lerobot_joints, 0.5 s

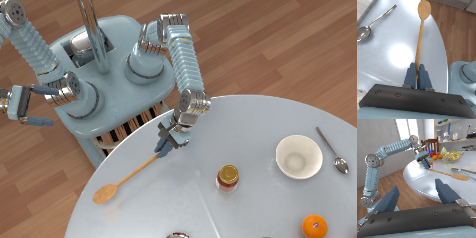R joints 23 -37 -15 117 54 90 86, 266 -277 212, 59 79 -18, 80 -59 1, 94. L joints -37 33 -16 60 21 80 115, 538 -59 117, 4 -57 -82, -100 -6 0, 11. Torso joints 250. Camera 1045 -316 1540, -36 23 -90, 55 84 -1
{"right_j1.pos": 22.9, "right_j2.pos": -37.1, "right_j3.pos": -15.2, "right_j4.pos": 116.8, "right_j5.pos": 54.3, "right_j6.pos": 90.4, "right_j7.pos": 86.3, "right_grip.pos": 100, "left_j1.pos": -36.7, "left_j2.pos": 32.7, "left_j3.pos": -15.6, "left_j4.pos": 60.5, "left_j5.pos": 21.0, "left_j6.pos": 80.3, "left_j7.pos": 114.8, "left_grip.pos": 12, "t1.pos": 249.6}

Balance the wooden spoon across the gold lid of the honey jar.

{"right_j1.pos": 22.9, "right_j2.pos": -37.1, "right_j3.pos": -15.2, "right_j4.pos": 116.8, "right_j5.pos": 54.3, "right_j6.pos": 90.4, "right_j7.pos": 86.2, "right_grip.pos": 100, "left_j1.pos": -37.7, "left_j2.pos": 28.4, "left_j3.pos": -20.0, "left_j4.pos": 59.2, "left_j5.pos": 18.4, "left_j6.pos": 79.6, "left_j7.pos": 125.7, "left_grip.pos": 1, "t1.pos": 249.6}
